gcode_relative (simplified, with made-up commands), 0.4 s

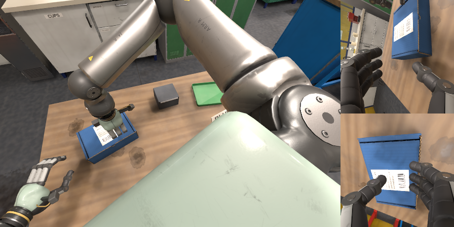R 490 -47 147, 24 -1 -97, -97 7 -24, 41, tips 0 -29 145, 23 30 147, 0 29 147, -23 29 147. L 439 176 171, 62 -65 -45, -54 7 -84, 54, tips 0 37 145, 23 -35 146, 0 -35 147, -23 -35 147. Base. Head -39 57. Camera 108 -41 718, 42 -34 -84, -63 -78 0

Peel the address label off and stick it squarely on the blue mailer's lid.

T1 G91 G1 X-7.1 Y-75.3 Z29.7 A0.0 B0.0 C0.0 S64.9
T1 M100 (thumb) 0.0 -8.3 0.0
T1 M100 (index) 0.0 8.3 0.1
T1 M100 (middle) 0.0 7.7 0.1
T1 M100 (ring) 0.0 7.6 0.1
T2 G91 G1 X0.1 Y0.0 Z-0.1 A0.0 B0.0 C0.0 S54.4
